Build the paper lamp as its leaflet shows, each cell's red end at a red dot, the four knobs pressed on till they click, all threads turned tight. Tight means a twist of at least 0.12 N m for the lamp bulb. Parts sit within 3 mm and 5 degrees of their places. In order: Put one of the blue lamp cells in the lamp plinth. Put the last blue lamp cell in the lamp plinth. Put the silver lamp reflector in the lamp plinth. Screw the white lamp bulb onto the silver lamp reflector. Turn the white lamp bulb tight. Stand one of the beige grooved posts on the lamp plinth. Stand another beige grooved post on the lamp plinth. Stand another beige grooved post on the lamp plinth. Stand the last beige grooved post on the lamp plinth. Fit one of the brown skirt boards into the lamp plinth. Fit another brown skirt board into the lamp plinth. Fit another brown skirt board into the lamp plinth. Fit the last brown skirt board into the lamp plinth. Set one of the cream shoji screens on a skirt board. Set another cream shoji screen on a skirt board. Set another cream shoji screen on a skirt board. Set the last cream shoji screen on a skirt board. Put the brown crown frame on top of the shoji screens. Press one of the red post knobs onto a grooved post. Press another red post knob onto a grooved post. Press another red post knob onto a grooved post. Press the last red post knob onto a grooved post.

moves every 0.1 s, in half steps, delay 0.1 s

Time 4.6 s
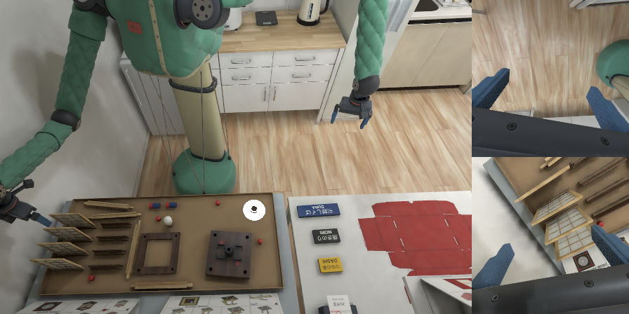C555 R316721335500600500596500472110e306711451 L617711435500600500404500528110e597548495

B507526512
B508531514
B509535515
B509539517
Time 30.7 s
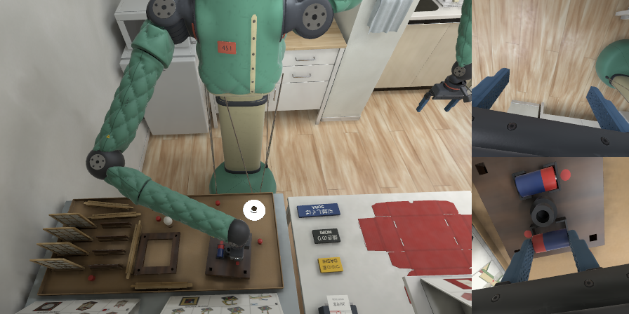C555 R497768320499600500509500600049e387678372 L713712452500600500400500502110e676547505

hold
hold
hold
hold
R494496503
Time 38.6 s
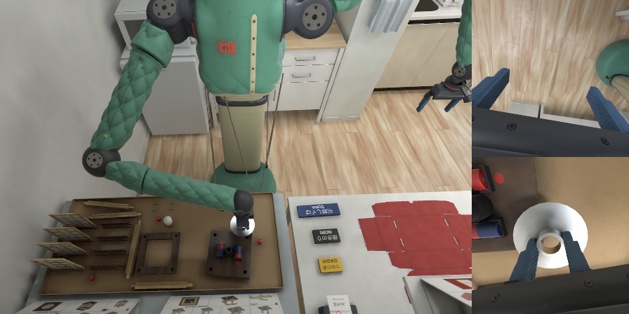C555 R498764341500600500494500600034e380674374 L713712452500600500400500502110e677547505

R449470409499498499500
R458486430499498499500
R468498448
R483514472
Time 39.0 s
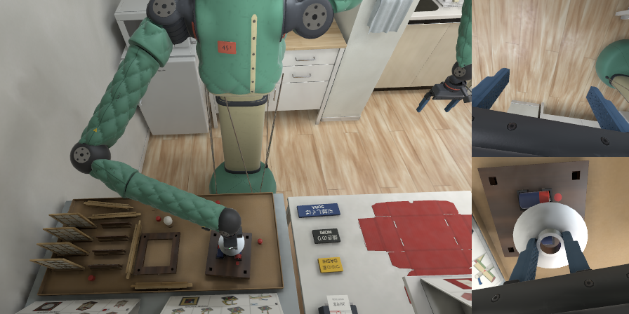C555 R489759323500600500492500600034e377670373 L713712452500600500400500502110e677547505

R493522490
R499514501
hold
R497498503
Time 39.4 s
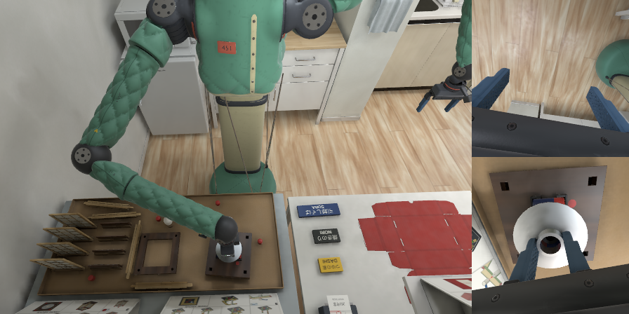C555 R487763321500600500492500600034e378671373 L713712452500600500400500502110e677547505

hold
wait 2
R499498501
R500502503500498500500
R498506504
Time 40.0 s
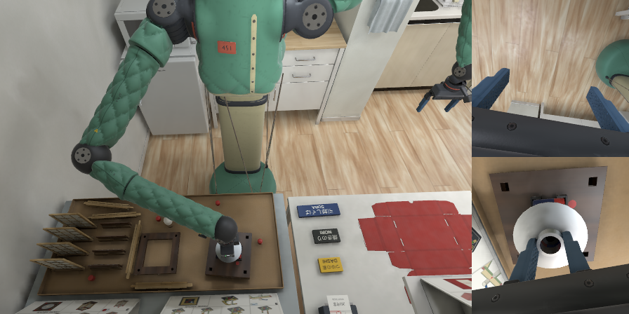C555 R487763321500600500492500600034e378672373 L713712452500600500400500502110e677547505

R498506504
R499506501
R499506501e513500493
R497508503
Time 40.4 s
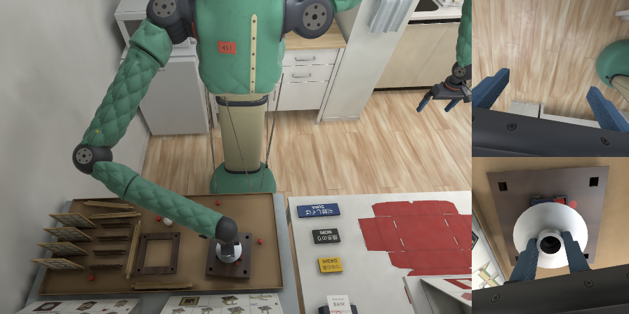C555 R487765321500600500491500600034e378672373 L713712452500600500400500502110e677547505

R499506501
R500506503
R500506503
R497506503
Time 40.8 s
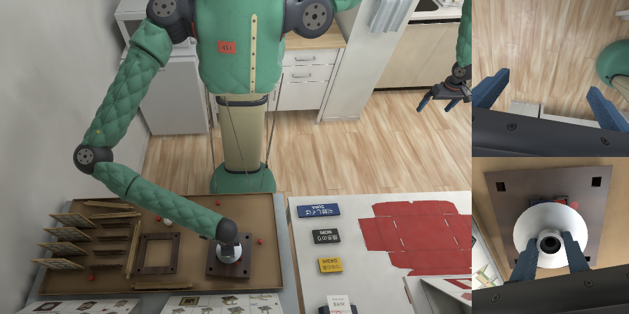C555 R487768321500600500491500600034e379673373 L713712452500600500400500502110e677547505

R497506503
R499508501
R499508501
R497504503
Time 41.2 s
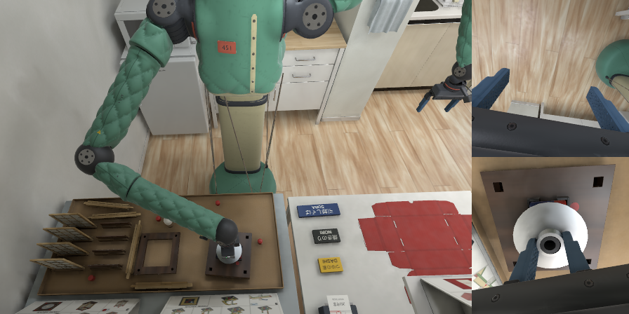C555 R487770321500600500491500600034e379674374 L713712452500600500400500502110e677547505

R497496503
hold
hold
hold
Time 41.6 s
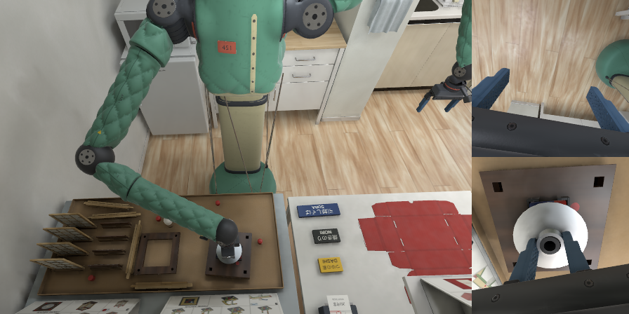C555 R487770321500600500491500600034e379674374 L713712452500600500400500502110e677547505

hold
hold
R499498501500500500513
hold
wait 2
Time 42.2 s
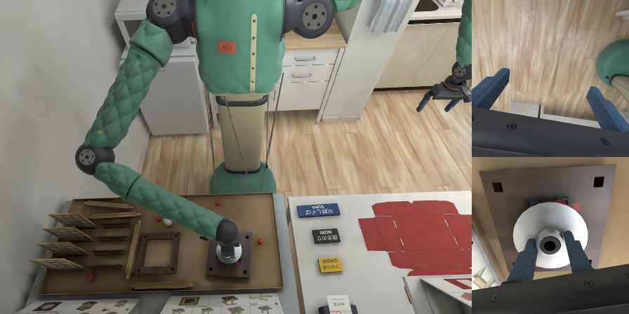C555 R487770321500600500491500600047e379674374 L713712452500600500400500502110e677547505

R497488503
R497466503
R496450504500498500508
R488452508500494500500
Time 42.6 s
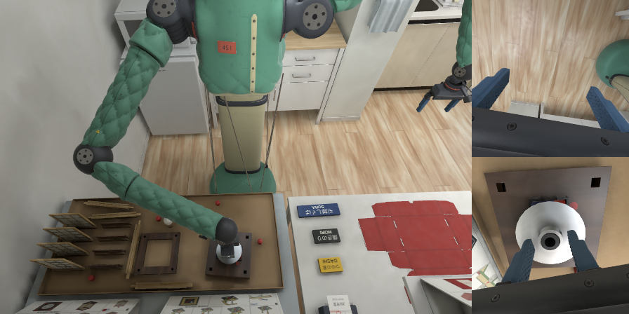C555 R487764321500600500490500600055e377671373 L713712452500600500400500502110e677547505

R470460517500482500500
R439470529500464500500
R412480543501448499500
R393490552501436499500e416454539
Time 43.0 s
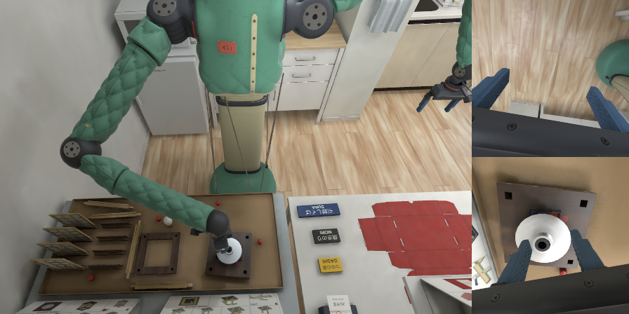C555 R476758327500600500466500594055e365665378 L713712452500600500400500502110e677547505

R384494557500428500500
R383496559500426500500
R383498559500428500500
R384498557500428500500
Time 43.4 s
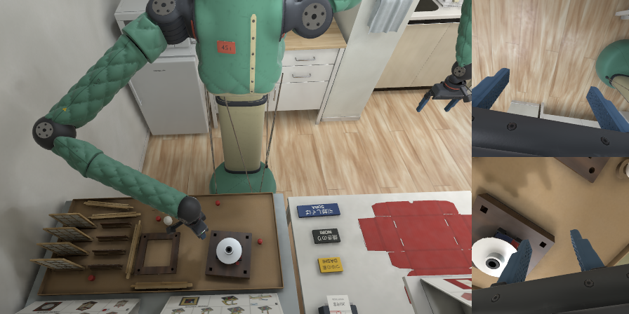C555 R451757339501600499422501563055e345654392 L713711452500600500400500502110e677547505

R384502557501428501500e429452562
R389504556501430501500
R397508551500436500500
R413516542500448500500
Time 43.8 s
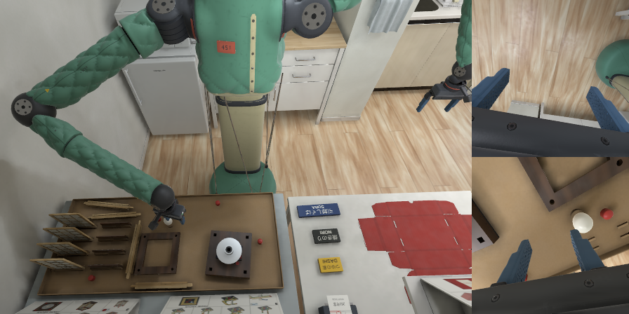C555 R427758351500600500401500516055e330645408 L713712452500600500400500502110e677548505

R436522531500462500500
R467530517501480501500
R488528505501492501500
hold
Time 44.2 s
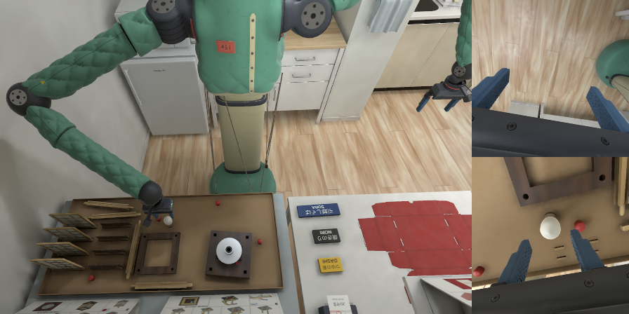C555 R419764355500600500400500497055e327644412 L713712452500600500400500502110e677548505

R499502501
hold
hold
hold
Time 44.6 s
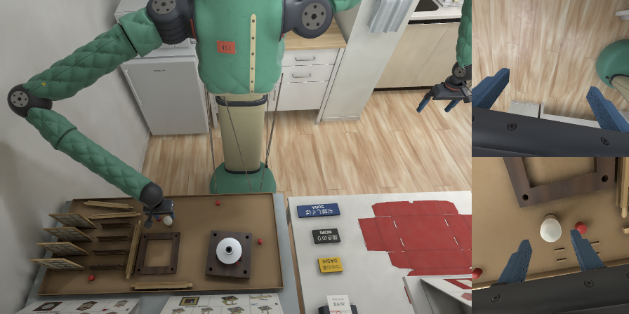C555 R419765355500600500400500497055e327645413 L713712452500600500400500502110e677548505

hold
R500500503
hold
hold
